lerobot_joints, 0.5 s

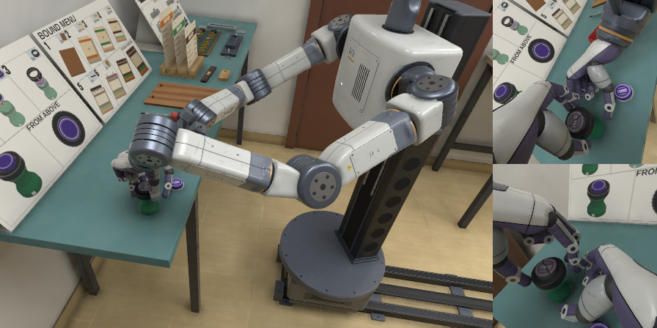R joints 60 -3 -59 62 25 -47 88, 707 181 25, 15 73 -67, 98 -20 0, 37, tips 15 11 124, 15 82 126, 6 43 74, -10 40 66, -21 39 59. L joints 67 18 -20 52 59 -92 -51, 711 212 69, 0 0 -100, -47 88 0, 56, tips 15 -11 124, 24 -82 126, 6 -82 126, -10 -41 57, -22 -40 52. Torso joints 606. Base. Camera 650 791 599, -21 -75 -63, -97 22 7
{"right_j1.pos": 60.4, "right_j2.pos": -2.7, "right_j3.pos": -59.0, "right_j4.pos": 62.5, "right_j5.pos": 25.4, "right_j6.pos": -46.8, "right_j7.pos": 88.0, "right_grip.pos": 38, "right_thumb_x.pos": 15.2, "right_thumb_y.pos": 10.8, "right_thumb_z.pos": 124.2, "right_index_x.pos": 15.1, "right_index_y.pos": 82.4, "right_index_z.pos": 125.8, "right_middle_x.pos": 6.2, "right_middle_y.pos": 43.0, "right_middle_z.pos": 74.4, "right_ring_x.pos": -9.9, "right_ring_y.pos": 40.2, "right_ring_z.pos": 65.8, "right_little_x.pos": -21.0, "right_little_y.pos": 39.2, "right_little_z.pos": 59.2, "left_j1.pos": 66.9, "left_j2.pos": 18.0, "left_j3.pos": -19.9, "left_j4.pos": 51.7, "left_j5.pos": 58.9, "left_j6.pos": -92.4, "left_j7.pos": -50.6, "left_grip.pos": 58, "left_thumb_x.pos": 14.8, "left_thumb_y.pos": -11.1, "left_thumb_z.pos": 124.5, "left_index_x.pos": 24.1, "left_index_y.pos": -82.2, "left_index_z.pos": 125.7, "left_middle_x.pos": 5.9, "left_middle_y.pos": -82.2, "left_middle_z.pos": 125.6, "left_ring_x.pos": -9.7, "left_ring_y.pos": -41.4, "left_ring_z.pos": 56.8, "left_little_x.pos": -21.8, "left_little_y.pos": -40.5, "left_little_z.pos": 51.6, "t1.pos": 606.4, "forward.pos": 0.0, "left.pos": 0.0, "turn_left.pos": 0.0}

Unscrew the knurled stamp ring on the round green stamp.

{"right_j1.pos": 64.0, "right_j2.pos": -5.6, "right_j3.pos": -66.1, "right_j4.pos": 55.6, "right_j5.pos": 27.2, "right_j6.pos": -42.2, "right_j7.pos": 93.2, "right_grip.pos": 39, "right_thumb_x.pos": 15.2, "right_thumb_y.pos": 10.9, "right_thumb_z.pos": 124.3, "right_index_x.pos": 15.1, "right_index_y.pos": 82.5, "right_index_z.pos": 125.8, "right_middle_x.pos": 6.1, "right_middle_y.pos": 43.0, "right_middle_z.pos": 74.4, "right_ring_x.pos": -10.8, "right_ring_y.pos": 40.4, "right_ring_z.pos": 66.2, "right_little_x.pos": -20.6, "right_little_y.pos": 39.2, "right_little_z.pos": 59.2, "left_j1.pos": 67.2, "left_j2.pos": 17.7, "left_j3.pos": -20.0, "left_j4.pos": 51.4, "left_j5.pos": 58.9, "left_j6.pos": -92.3, "left_j7.pos": -50.5, "left_grip.pos": 63, "left_thumb_x.pos": 14.9, "left_thumb_y.pos": -9.3, "left_thumb_z.pos": 124.5, "left_index_x.pos": 24.1, "left_index_y.pos": -84.9, "left_index_z.pos": 125.6, "left_middle_x.pos": 5.9, "left_middle_y.pos": -85.0, "left_middle_z.pos": 125.6, "left_ring_x.pos": -9.6, "left_ring_y.pos": -40.3, "left_ring_z.pos": 64.8, "left_little_x.pos": -20.8, "left_little_y.pos": -39.4, "left_little_z.pos": 57.5, "t1.pos": 605.9, "forward.pos": 0.0, "left.pos": 0.0, "turn_left.pos": 0.0}
